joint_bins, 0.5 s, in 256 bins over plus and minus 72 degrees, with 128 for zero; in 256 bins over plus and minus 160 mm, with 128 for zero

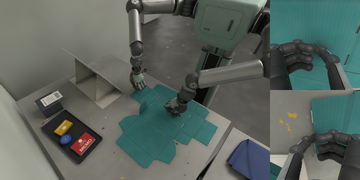R joints 98 41 -125 96 -62 3 53, 527 -284 825, 0 -2 -100, -1 100 -2, 0, tips 0 -3 147, 23 11 108, 0 12 109, -23 11 108. L joints 88 16 -112 82 -59 10 65, 538 26 817, -8 -19 -98, 3 98 -20, 0, tips 0 -1 143, 23 -11 108, 0 -11 108, -23 -11 108. Torso joints 736. Base. Camera 1096 234 1583, -52 -48 -71, -66 75 -3

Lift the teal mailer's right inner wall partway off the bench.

132 124 130 131 119 129 135 0 128 130 126 128 128 128 128 128 128 128 128 128 128 128 128 128 128 128 128 37 128 128 127 128 128 128 128 128 128 128 128 128 128 128 128 128
